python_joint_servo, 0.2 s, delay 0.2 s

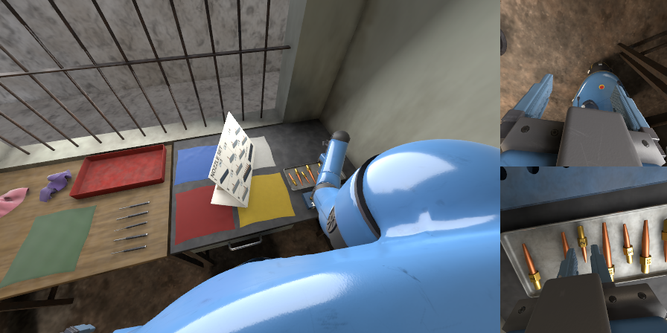R joints 50 31 66 -2 -105 138, 397 -609 897, -12 9 -99, 16 98 7, 24. L joints 73 0 108 0 -108 -28, 180 550 883, 0 0 -100, 71 -71 0, 94. Torso joints 745. Base. Head -25 54. Camera 97 -30 1661, 53 -24 -81, -41 -91 0
right.servo_j([0.878, 0.542, 1.148, -0.036, -1.841, 2.415])
right.gripper.move(0.024)
left.servo_j([1.280, -0.005, 1.881, -0.003, -1.879, -0.496])
left.gripper.move(0.094)
torso.move(0.745)
base.move(0.000, 0.000, 0.000)
head.move(-0.428, 0.947)

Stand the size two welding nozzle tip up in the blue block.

right.servo_j([0.846, 0.532, 1.148, -0.108, -1.822, 2.463])
